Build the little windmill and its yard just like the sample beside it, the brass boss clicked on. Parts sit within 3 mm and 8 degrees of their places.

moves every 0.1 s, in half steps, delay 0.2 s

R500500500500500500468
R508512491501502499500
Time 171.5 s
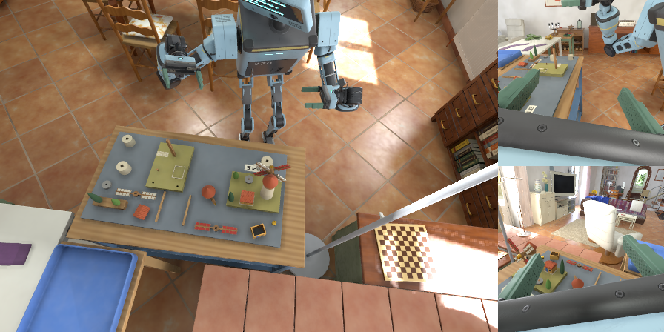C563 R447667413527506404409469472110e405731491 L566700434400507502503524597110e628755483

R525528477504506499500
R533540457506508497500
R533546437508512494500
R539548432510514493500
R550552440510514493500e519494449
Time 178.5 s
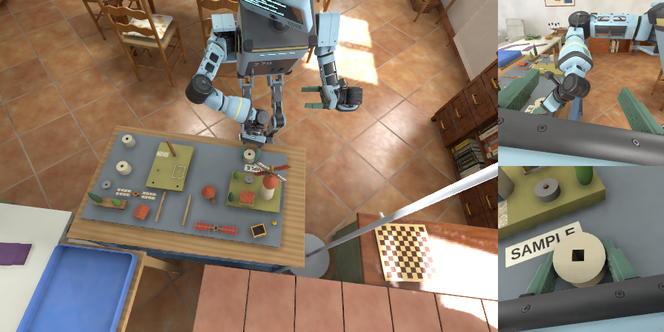C563 R509765390477562425405500530058e454693435 L566700434400507502503524597110e629755482

R500480500500500500490
R497458500500500500490
R477444503500498500500e465460513
R453438508500494500500e442454525
R429444509501492499500e411460539
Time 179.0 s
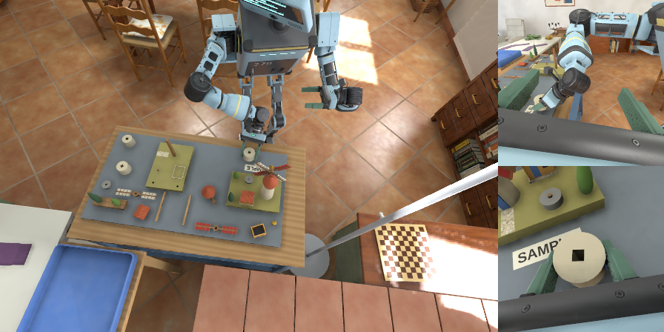C563 R507757390477562425404500529058e450688437 L567700434400507502503524597110e628755483

R412452513501492499500e399470555
R405458514500490500500e391478569
R405460514500488500500e392486582
R404462516500488500500e388506598
R403460514500488500500e393526610
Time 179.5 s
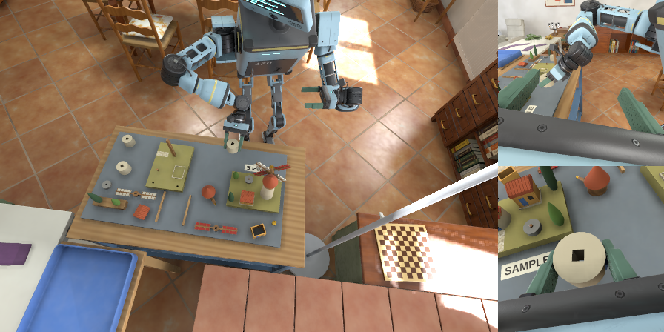C563 R484744393485563424402500520058e423680454 L566700434400507502503524597110e628755483

R404464513500488500500e407536616
R405462511500488500500e420544620
R404462513500488500500
R403460514500488500500
R404460513500488500500
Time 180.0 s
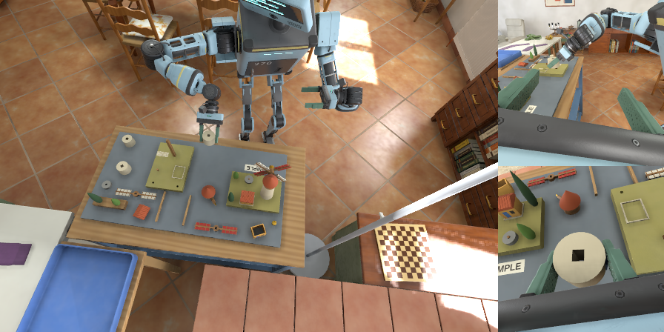C563 R457733397494563422400500508058e399690486 L566700434400507502503524597110e628755483

R408464511500490500500
R418468512500492500500
R428472511500494500500
R442476508499496501500
R455482506500496503500
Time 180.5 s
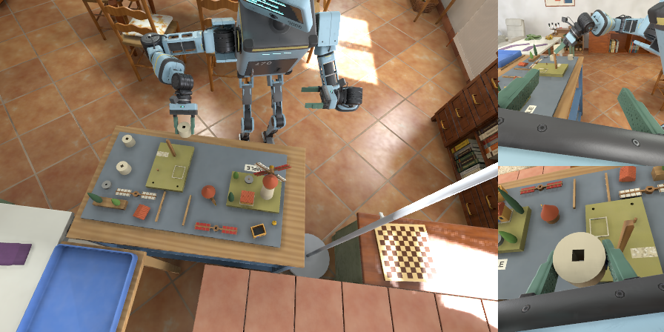C563 R433723401501563422400501499058e393699510 L566700434400507502503524597110e628755483

R475490503
R492496500500500500500
hold
hold
R487500479
R474502458
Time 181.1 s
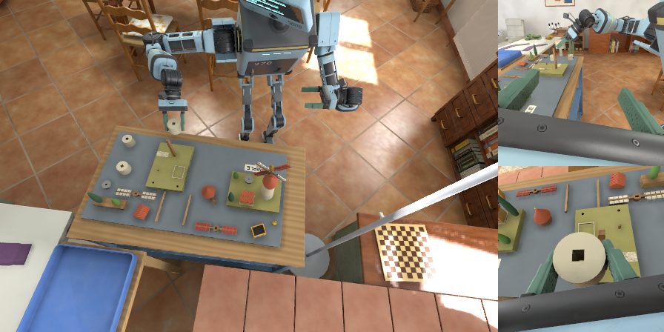C563 R426721402502563422400500498058e393701513 L566700434400507502503524597110e628755483

R468504452499500501500
R471504455
R477506466
R483510478499500501500
R491510489
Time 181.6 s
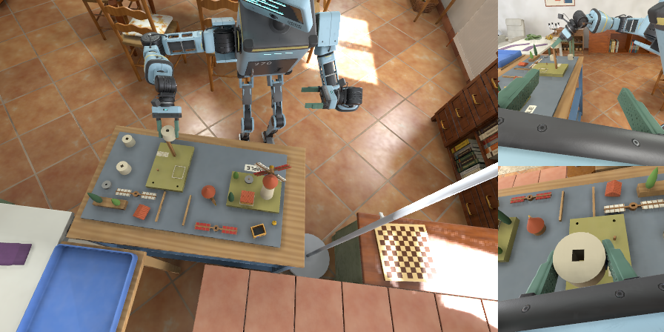C563 R420722391502562422400500498058e394697506 L566700434400507502503524597110e628755483

R500508497
R501508501
R500508500
R499504501
hold
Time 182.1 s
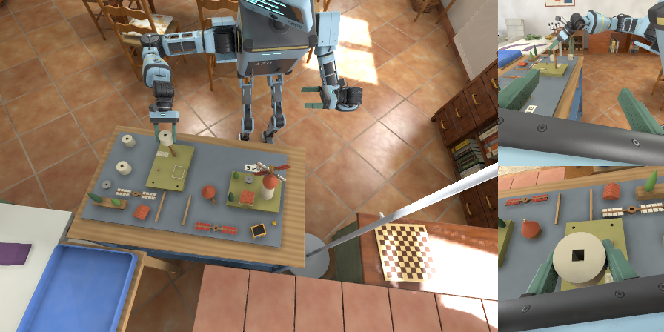C563 R418724389501562421400499498058e394697505 L566700434400507502503524597110e628755483

hold
hold
R500518500
R500538500
R500556500
R500566500
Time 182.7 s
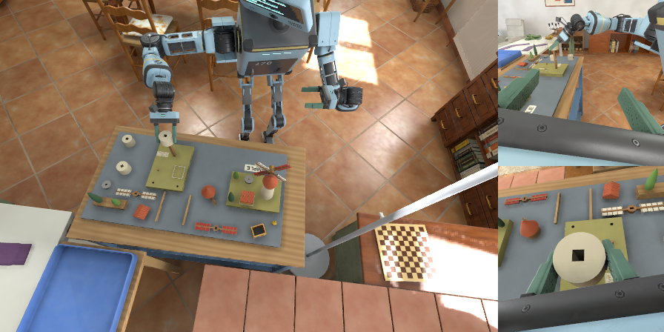C563 R418728389501562422400499498058e394697506 L566700434400507502503524597110e628755483

R500576500
R500576500
R500570500
R500560500
R499548501
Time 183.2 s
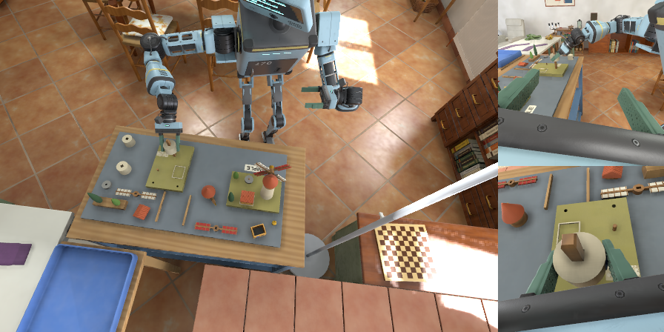C563 R418747388501562421400499498058e394697503 L566700434400507502503524597110e628755483

R500536500
R500526500
R499518501
hold
hold
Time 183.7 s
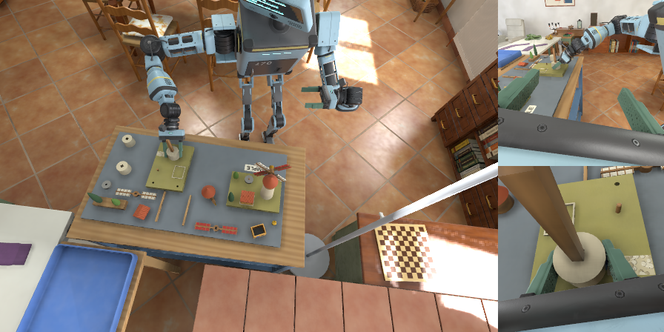C563 R418758388502562421400499497058e394697500 L566700434400507502503524597110e628755483

hold
R500502500500500500516
hold
hold
hold
R500488511
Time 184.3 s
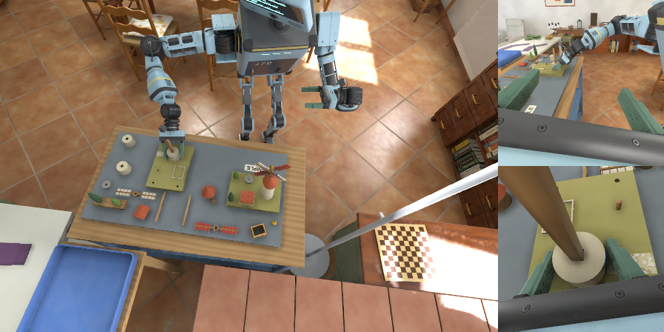C563 R418759388502562421400499497074e394697500 L566700434400507502503524597110e628755483

R500470528
R496446535500502500500e494510555
R493422530500504500500e495512551
R490410519500506500500e496508541
R487404507500508500500
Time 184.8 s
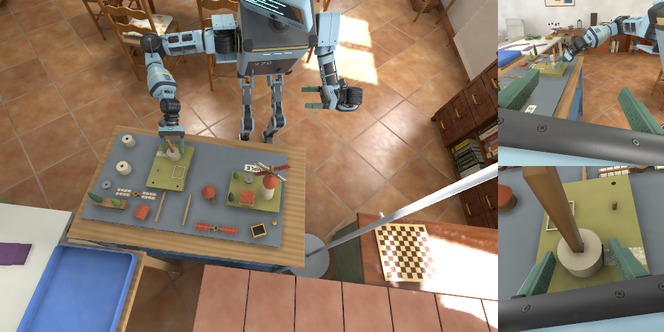C563 R417750394501562421400499499074e393699510 L566700434400507502503524597110e628755483

R486398500500510500500
R484398496500512500500
R486398495497512500500
R484398493497512500500
R482396493499514501500
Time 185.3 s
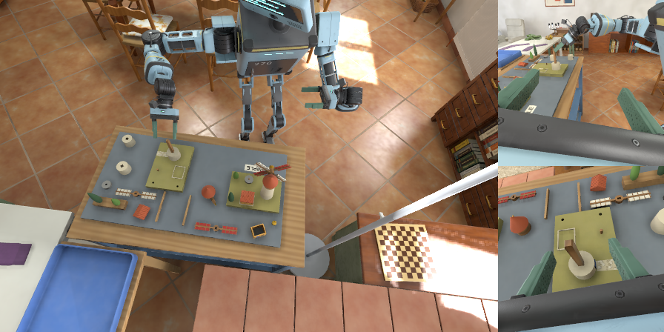C563 R414723396493562421400499508074e393698512 L566700434400507502503524597110e628755483

R480398495500514500500
R472400492500514500500
R457406489499514501500
R440422484499516501500
R422446480499516501500
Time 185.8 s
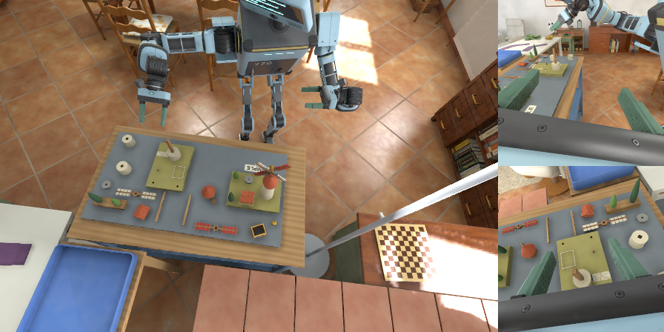C563 R407694394483561422402499520074e394693503 L566700434400507502503524597110e628755483

R408474477497516500500
R402506477497516500500
R411538480499516501500
R429566484499514501500
R446586489499514501500
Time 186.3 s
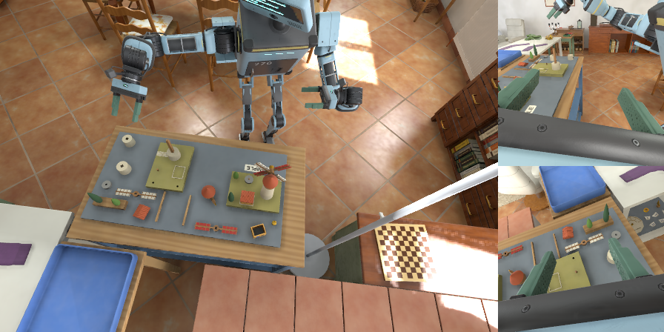C563 R384687389472560425406500534074e395691498 L566700434400507502503524597110e628755483

R463596495497516500500
R476602496497516500500
R483604497499514501500
R484602499499512501500e499516504 Le500500500
R486602500499512501500
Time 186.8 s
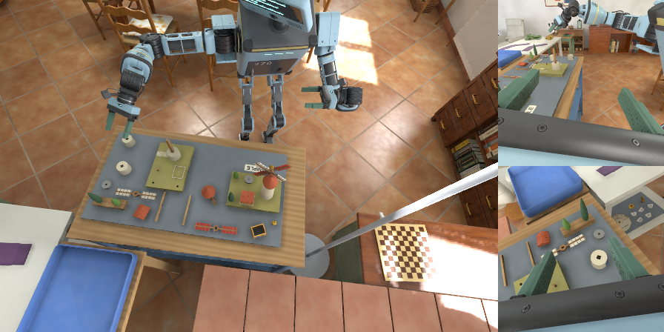C563 R373712386462559429412500547074e394694502 L566700434400507502503524597110e628755483

R484608499497512500500
R483604497500510500500
R484590496500508500500
R486578492500506500500
R484562487500506500500
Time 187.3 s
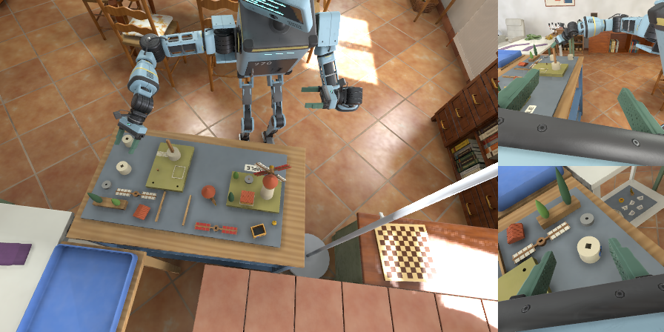C563 R368739385454558432417500556074e395696499 L566700434400507502503524597110e629755483

R483548483
R487532487500502500500
R494512494
hold
hold
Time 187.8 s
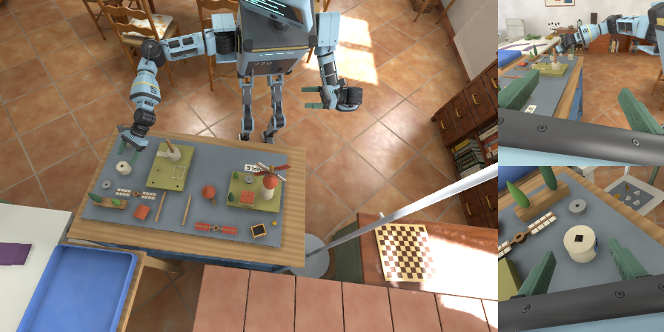C563 R365753382452557434419500559074e397697492 L566700434400507502503524597110e629755483

hold
R491516483500490500500
R484532468500478500500
R481540462500474500500
R480538464499476501500
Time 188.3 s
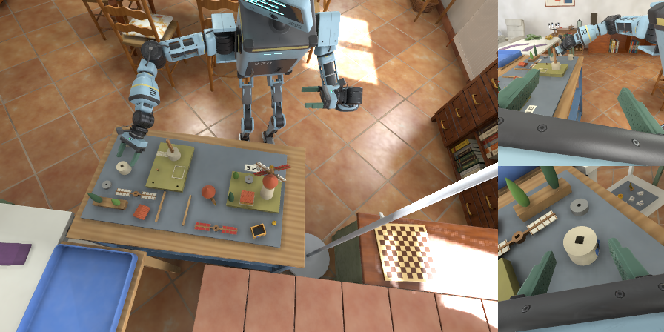C563 R363757378457558430415500553074e398697488 L566700434400507502503524597110e629755483

R484528471499484501500
R487518479
R493510490
hold
hold
